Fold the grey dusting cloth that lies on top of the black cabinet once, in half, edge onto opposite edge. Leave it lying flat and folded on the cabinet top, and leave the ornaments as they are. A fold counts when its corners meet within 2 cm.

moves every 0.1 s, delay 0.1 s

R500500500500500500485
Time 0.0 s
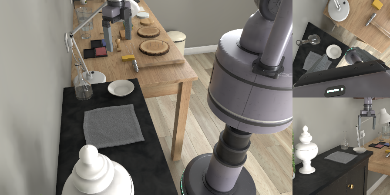C539 R473606459500600500553500585110e538494447

R503500493500502500500
R509500483500506500470
R515500472500509500500
R519501462500512500480
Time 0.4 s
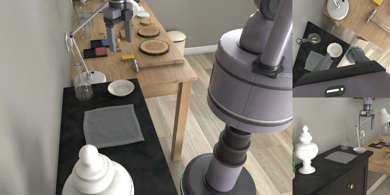C539 R476606452500600500560500580080e541491443

R522502456500513500500
R524503453499513500485
R525504452499514499500
R525505452499514499485
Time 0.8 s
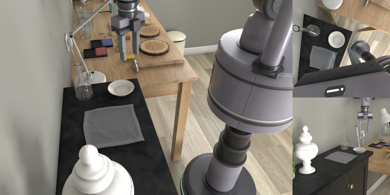C539 R486607432500600501575500566050e546486434

R524507452499514500500
R524509452499514500485
R524511452499513499500
R524514453499513499500
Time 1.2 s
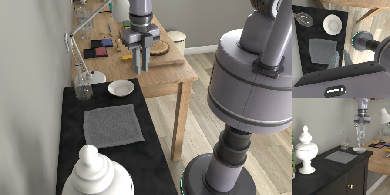C539 R497611411500600501587500549020e550484423

R523518455499514500500
R522521458499514500500
R518521466499512499500
R512518476498509500500
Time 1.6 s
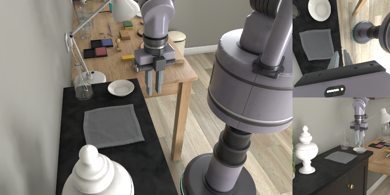C539 R506619393500600501595500530020e550487413

R507514485498506500500
R504509492499504500500
R501505495
R501502498
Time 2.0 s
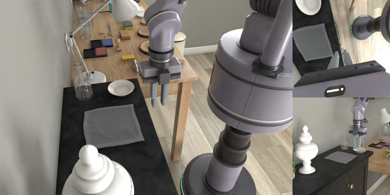C539 R508624389500600500597500524020e548490409

hold
hold
R498501501
R489507505
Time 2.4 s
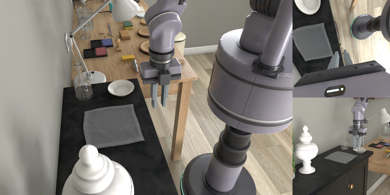C539 R508624389500600500597500524020e548490409

R478515510500500501500
R469523514499500503500
R466530516499500504500
R471536514499500504500
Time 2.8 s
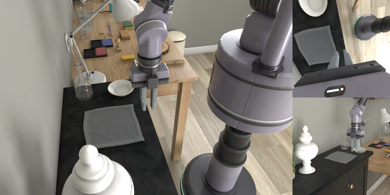C539 R496634394497600499597503524020e538498411

R479539510499501505500
R488533506
R495525502500500503500
R499516500500500503500
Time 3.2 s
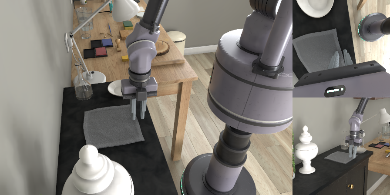C539 R490648397493600498597507523020e530509411

R500508500
R500503500
R500503500
hold
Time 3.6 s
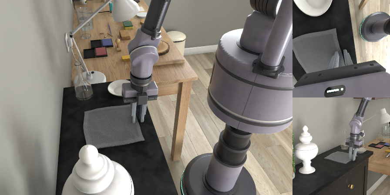C539 R490650397491600498597509523020e529510410

hold
R499502500500500500494
R499501500500500500489
R499501500
R498501500500500500481
hold
R499503499
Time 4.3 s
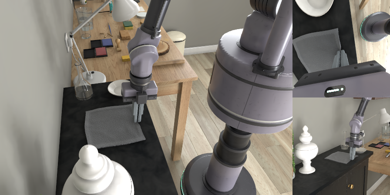C539 R490649397491600498597510523003e530510411

R499504499500500499500
hold
hold
R499503499
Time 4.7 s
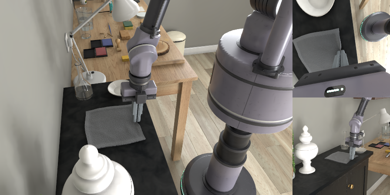C539 R489649397491600498597509523003e529510411

R498495499500500501500
R497487498499500503500
R493479498499500504500
R489475497499500505500
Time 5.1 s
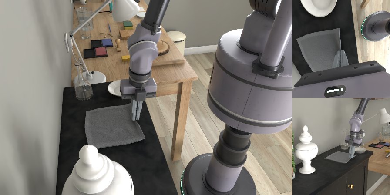C539 R488643396487599497596513523003e532506411

R488480497499500504500
R490488498499500503500
R494495499
hold
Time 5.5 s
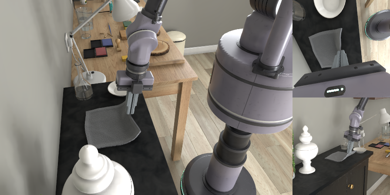C539 R484637396483598496596518523003e534502412

hold
hold
hold
R489493497500500503500
R476486494499500505500
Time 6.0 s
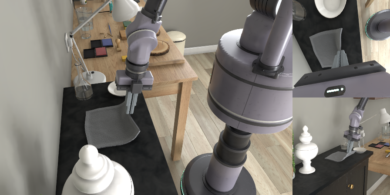C539 R482636395481598496595519523003e535502412

R466487492498500506500
R461491491498500508500
R460498490498500508500
R463505491498500508500
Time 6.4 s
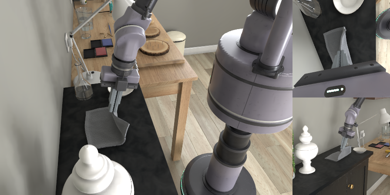C539 R466632391472596493593528522003e532505412

R469510493499500508500
R475513494499500507500
R481514495
R485515497499500502500
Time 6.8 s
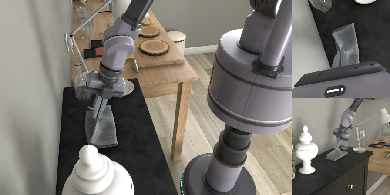C539 R455638388465593492591536522003e527513411

R489516498
R493515499
R496513499
R498511500
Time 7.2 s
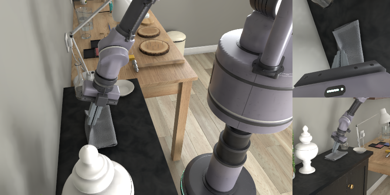C539 R451644387464593491590537522003e524520410

R500506500
R500502500
hold
hold
